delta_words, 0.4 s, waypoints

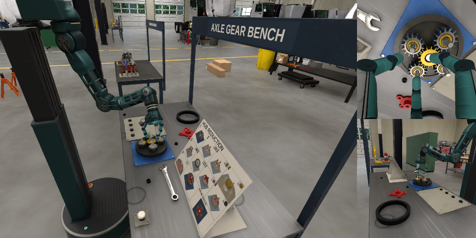R -125 592 866, -1 100 -1, -42 0 91, 55, tips 0 -36 152, 31 18 152, -31 18 152. Base. Camera 708, 1 49 87, 100 -2 0

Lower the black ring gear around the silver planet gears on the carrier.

R right 10 away 100 ccw 14 close 1t500499500i500500500m501500500 B500500500
